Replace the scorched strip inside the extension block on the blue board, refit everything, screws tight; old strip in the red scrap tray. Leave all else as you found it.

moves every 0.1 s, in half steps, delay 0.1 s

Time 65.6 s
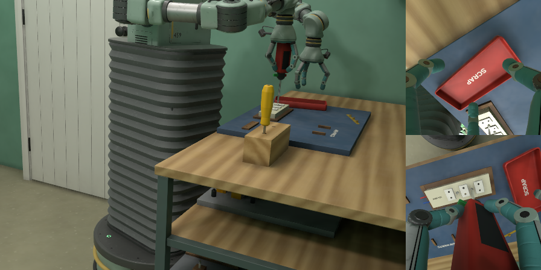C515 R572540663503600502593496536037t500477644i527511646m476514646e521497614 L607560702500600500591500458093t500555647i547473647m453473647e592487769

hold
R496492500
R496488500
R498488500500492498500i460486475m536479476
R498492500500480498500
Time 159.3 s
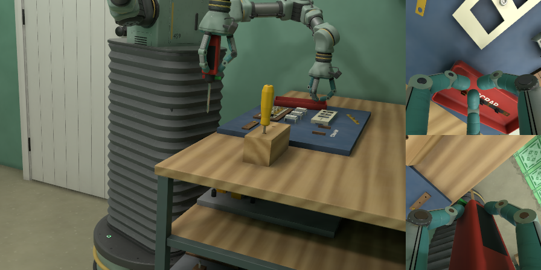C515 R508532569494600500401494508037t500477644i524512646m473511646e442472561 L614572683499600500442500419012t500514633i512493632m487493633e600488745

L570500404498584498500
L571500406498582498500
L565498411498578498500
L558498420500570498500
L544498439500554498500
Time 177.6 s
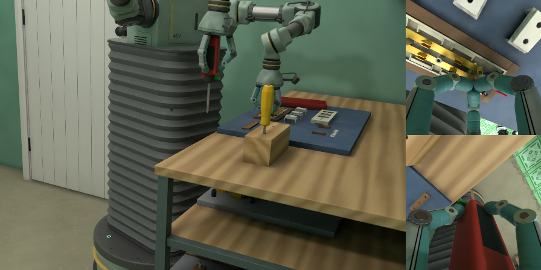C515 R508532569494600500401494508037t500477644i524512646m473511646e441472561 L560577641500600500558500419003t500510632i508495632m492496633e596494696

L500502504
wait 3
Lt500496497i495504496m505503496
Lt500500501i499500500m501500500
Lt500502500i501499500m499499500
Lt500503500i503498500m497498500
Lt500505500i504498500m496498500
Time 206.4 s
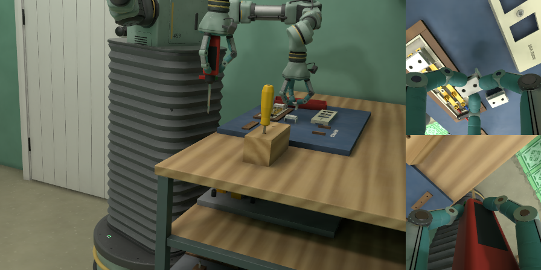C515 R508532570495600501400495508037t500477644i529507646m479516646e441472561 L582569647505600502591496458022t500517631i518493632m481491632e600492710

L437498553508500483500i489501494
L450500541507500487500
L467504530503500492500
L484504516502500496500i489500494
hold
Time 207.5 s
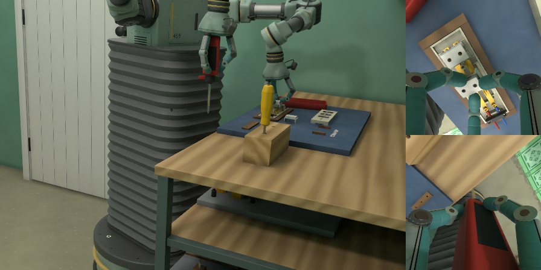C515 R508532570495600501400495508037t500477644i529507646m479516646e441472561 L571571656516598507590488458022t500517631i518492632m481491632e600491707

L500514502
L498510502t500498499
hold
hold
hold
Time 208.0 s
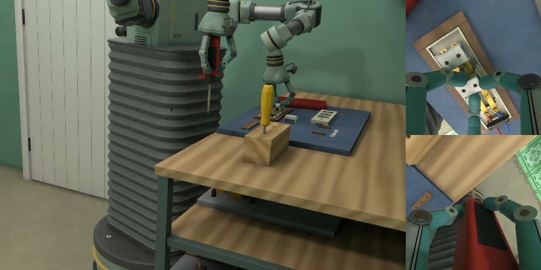C515 R508532570495600501400495508037t500477644i529507646m479516646e441472561 L571574657516598506590488457022t500517631i518493632m481491632e600493708

L496498504
L496498504500500502500
L500502504505498514500
L506504501510498523500
L506502497510498521500i491502495
L501500494503500510500
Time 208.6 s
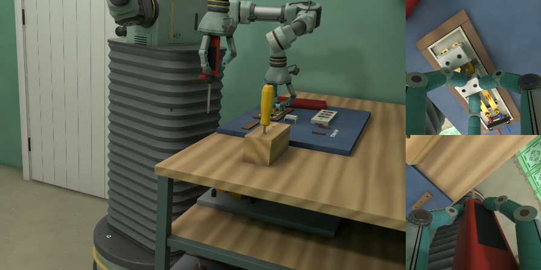C515 R508532570495600501400495508037t500477644i529507646m479516646e441472561 L572575657508599510591498458022t500517631i518493632m481492632e600494709

L498498496496500502500
L498498500490500501500
L501498506483500506500
L501500508477500508500
L501502508483500508500t500499499i492502496m508502496
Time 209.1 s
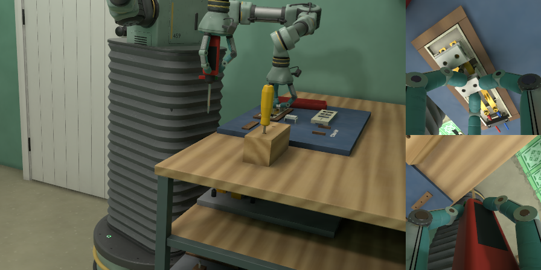C515 R508532570495600501400495508037t500477644i529507646m479516646e441472561 L572575656503600505591499458022t500517631i518492632m481492632e601496712

L501504506i494501497m506501497
Lt500499500i498500499m502500499
Lt500501500i501500500m499500500
Lt500502500i502499500m498499500
Lt500504500i503498500m497498500
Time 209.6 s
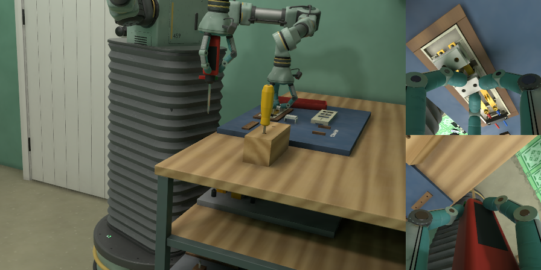C515 R508532570495600501400495508037t500477644i529507646m479516646e441472561 L572576657500600499591499458023t500517631i519492632m481492632e602498718

Lt500505500i503497500
Lt500505501i502497500m499498500
hold
L498496502m500499500
L498488502m500499500
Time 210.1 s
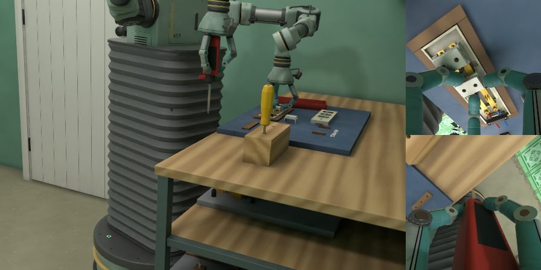C515 R508532570495600501400495508037t500477644i529507646m479516646e441472561 L572576657500600499591499458032t500524632i522489632m479489632e602498718

L498478502
L500474502502498500500i500499500m500499500
L500476502t500500501
L498484500
hold
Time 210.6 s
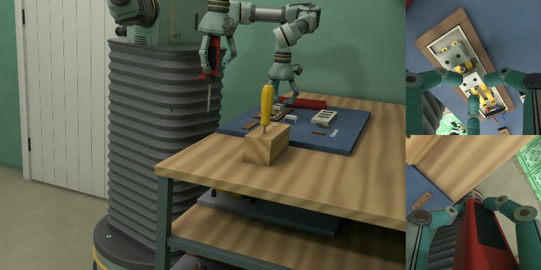C515 R508532570495600501400495508037t500477644i529507646m479516646e441472561 L572572657500600500591500459033t500524632i522488632m479488633e602496718

L498496502
hold
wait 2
L503498488t500501500
L507498473
L511498449
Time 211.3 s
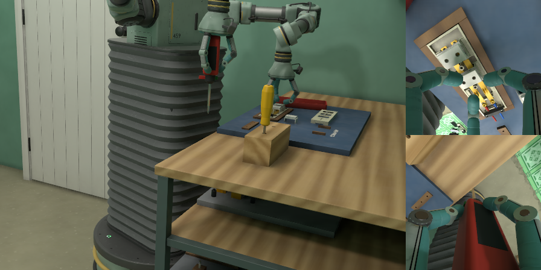C515 R508532570495600501400495508037t500477644i529507646m479516646e441472561 L572571656500600500591500459033t500525633i522488632m479488633e602495718

L515498432
L519496414
L524496405
L523496407
L520498420498500500500
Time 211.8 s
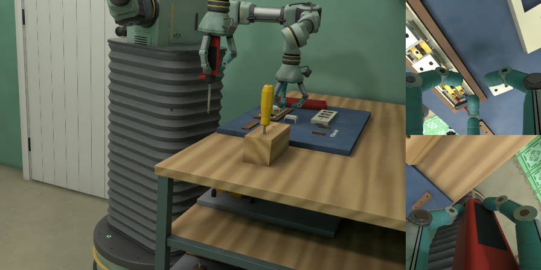C515 R508532570495600501400495508037t500477644i529507646m479516646e441472561 L576571640500600501591500459033t500525633i522488632m479488633e599495704

L514498442
L510498463
L504496481
hold
hold
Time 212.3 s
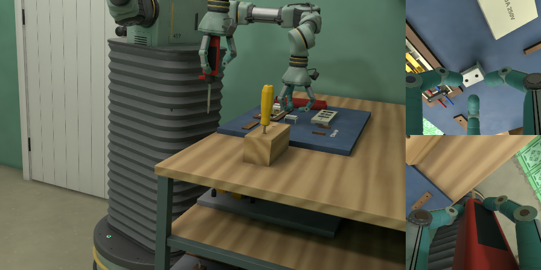C515 R508532570495600501400495508037t500477644i529507646m479516646e441472561 L580571626500600500591500459033t500525633i522488632m479488633e595496694

hold
L500510504500502500500
L498522504
L498530504
L498524502
L498514502
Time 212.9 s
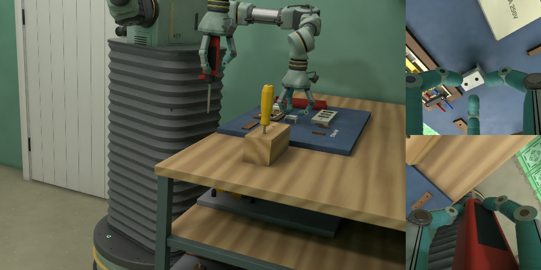C515 R508532570495600501400495508037t500477644i529507646m479516646e441472561 L579575626500600500591500458033t500525633i522488632m479488633e595498693

hold
hold
L500498504t500495500i496502500m504502500
Lt500491500i493504500m507504500
Lt500498499i497501499m503502499
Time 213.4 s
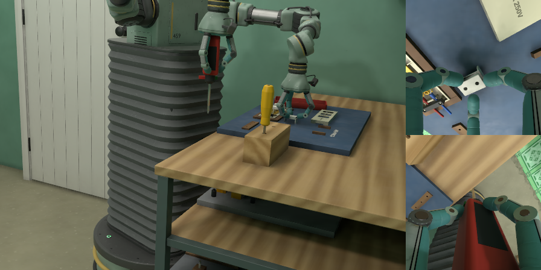C515 R508532570495600501400495508037t500477644i529507646m479516646e441472561 L579577626500600500591500458029t500522633i520489632m480489633e595500693

Lt500499500i499500500m501500500
Lt500500499i496501498m504501498
Lt500497498i493503496m507503496
Lt500495497i491505495m509505495
hold
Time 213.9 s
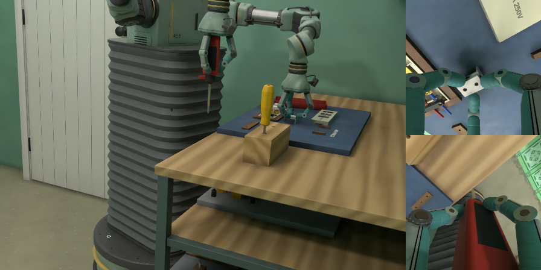C515 R508532570495600501400495508037t500477644i529507646m479516646e441472561 L580577626500600500591500458025t500519632i519490633m482490633e595500693

hold
Li490502495m510502495
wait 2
L498482502t500499500
L498466502i489501495
L498456502
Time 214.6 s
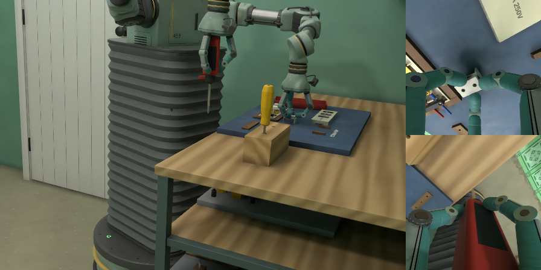C515 R508532570495600501400495508037t500477644i529507646m479516646e441472561 L580577626500600500591500458022t500517631i519492632m482492633e595499693

L498460504m511501494
L492474515500500498500
L481486530501500494500i489501494
L465494554505500487500
L455496571506500483500i489500494m511501494
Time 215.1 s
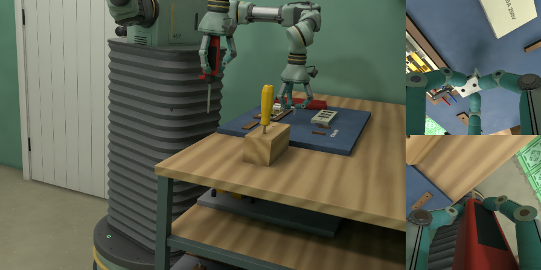C515 R508532570495600501400495508037t500477644i529507646m479516646e441472561 L578570628501600500591499458022t500516631i519492633m482492633e596495695

L450496582508500483500
L450496578508500483500t500501500
L462500562507500487500
L474502541505500491500t500499499i491503495m509503495
L488504521
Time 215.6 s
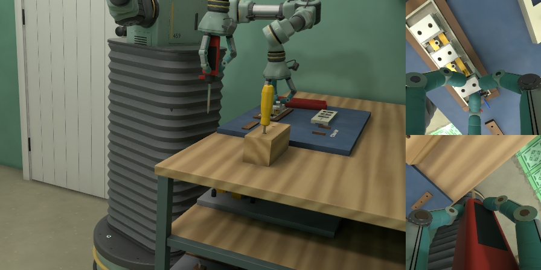C515 R508532570495600501400495508037t500477644i529507646m479516646e441472561 L568569644514599505590489457022t500517631i519491633m482492633e597491698

L495500511502500498500e497494494
L498498504
Lm509502495
hold
hold
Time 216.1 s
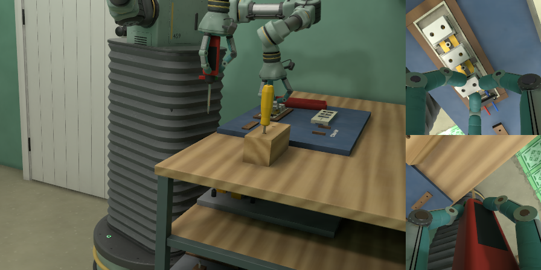C515 R508532570495600501400495508037t500477644i529507646m479516646e441472561 L567570647516598507590488457022t500517631i519492633m482493633e596490697

hold
hold
L498498502
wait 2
L500504502500502500500
L500510500500504502500
L500514500500504502500
L500516500
L498514502500502500500
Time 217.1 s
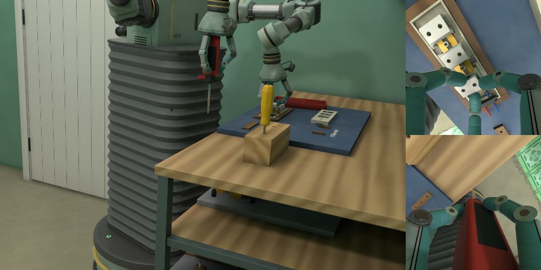C515 R508532570495600501400495508037t500477644i529507646m479516646e441472561 L567572646516599507589489456022t500517631i519492633m482493633e596491697

L498510504
L496502504
L496500504500500502500
L500502502505498514500
L506504499511498525500
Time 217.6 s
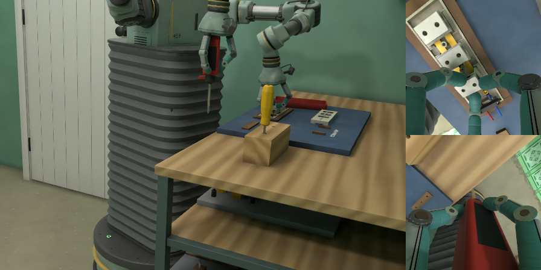C515 R508532570495600501400495508037t500477644i529507646m479516646e441472561 L567574647516599507589489455022t500517631i519492633m482493633e596493696

L506502497i490502495
L502500496
L498498498496500502500
L498498502490500503500
L500498504483500506500
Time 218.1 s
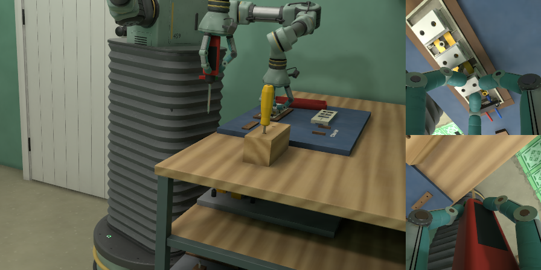C515 R509532570495600501400495508037t500477644i529507646m479516646e441472561 L567575646504599512590502456022t500517631i519492632m482493633e597495698

L501500508477500508500
L503502508483500508500i491501495m508502495
L501504506t500500499i494500497m505501497
Lt500500499i498500499m502500499
Lt500501500i501500500m500499500
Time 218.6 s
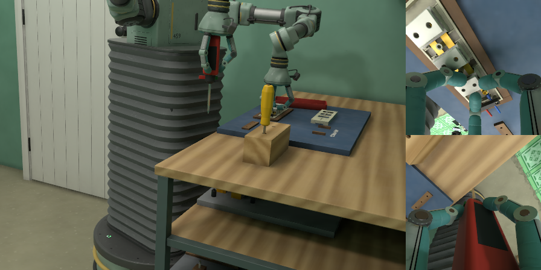C515 R508532570495600501400495508037t500477644i529507646m479516646e441472561 L567576647499600499589501455022t500517630i519492632m482493632e600498707

Lt500503501i502499500m498498500
Lt500504501i503498500m496498500
Lt500504500i504498500m496498500
Lt500504501i501498500m498498500
Lt500503501i500498500m499497500
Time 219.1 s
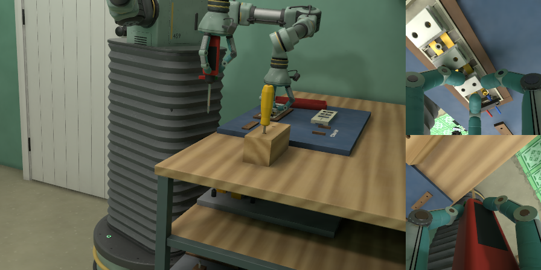C515 R508532570495600501400495508037t500477644i529507646m479516646e441472561 L567576646499600500589501455028t500520631i522490632m479491632e600498707

L498496502
L498488502500498500500t500501501
L498478502500496498500t500501501i500499500m500499500
L500474502500494498500
L500474502502494498500
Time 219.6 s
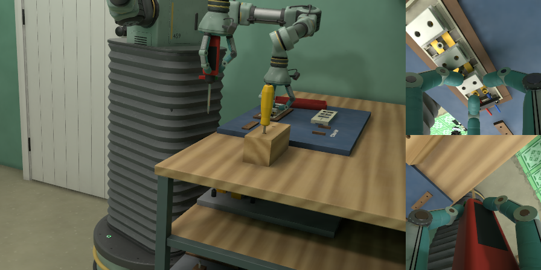C515 R508532570495600501400495508037t500477644i529507646m479516646e441472561 L567574647499600500590501456033t500524632i522489633m478488632e600498707

L500482502
hold
hold
hold
L500484502t500508500i507496501m493496501
L508470503t500511506i514491511m486491511
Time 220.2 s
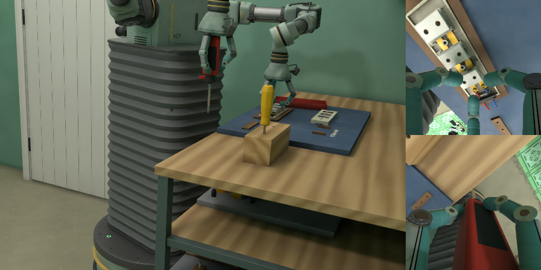C515 R508532570495600501400495508037t500477644i529507646m479516646e441472561 L567571647500600501591500459033t500524633i522488633m478488632e600495706

L535468504498500500500t500522514i520488514m480488514
L567478505t500523512i517490510m483490510
L595492506i513493504m487493504
L611500507i507496501m493496501
L617504508
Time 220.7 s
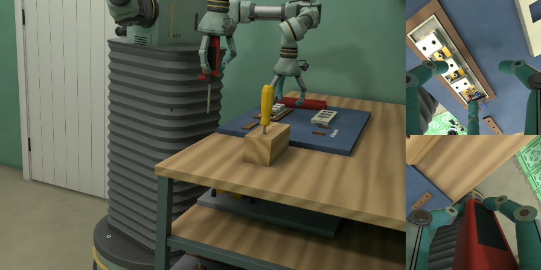C515 R508532570495600501400495508037t500477644i529507646m479516646e441472561 L577567647500600500591500459085t500551647i544475646m456475646e601492712

L615504508t500502500
L605504507
L593504506
L569502505
L547500503
